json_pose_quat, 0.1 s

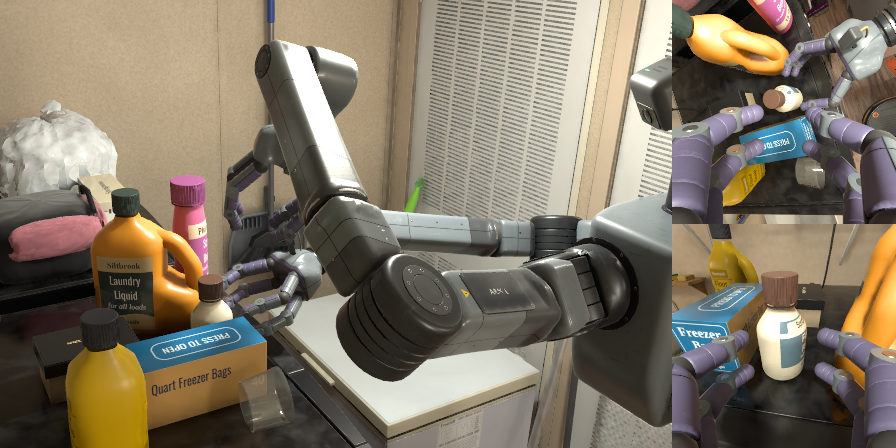R 521 528 1384, -16 95 -26, 99 16 0, 75, tips 22 -47 176, 22 47 176, -22 47 176, -22 -46 176. L 448 522 1580, 34 26 -90, -34 -87 -37, 46, tips 22 32 176, 22 -33 176, -22 -33 176, -22 32 176. Camera -562 994 2014, 79 -49 -37, -51 -86 3
{"right": {"position": [0.521, 0.528, 1.384], "rotation": [0.463, -0.512, -0.607, -0.394], "gripper": 0.075, "thumb": [0.022, -0.047, 0.176], "index": [0.022, 0.047, 0.176], "middle": [-0.022, 0.047, 0.176], "ring": [-0.022, -0.046, 0.176]}, "left": {"position": [0.448, 0.522, 1.580], "rotation": [0.165, -0.955, 0.201, -0.143], "gripper": 0.046, "thumb": [0.022, 0.032, 0.176], "index": [0.022, -0.033, 0.176], "middle": [-0.022, -0.033, 0.176], "ring": [-0.022, 0.032, 0.176]}}

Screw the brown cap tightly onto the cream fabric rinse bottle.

{"right": {"position": [0.529, 0.483, 1.397], "rotation": [0.465, -0.510, -0.608, -0.392], "thumb": [0.022, -0.047, 0.175], "ring": [-0.022, -0.047, 0.175]}, "left": {"position": [0.449, 0.521, 1.580], "rotation": [0.164, -0.955, 0.203, -0.141], "index": [0.022, -0.032, 0.176]}}
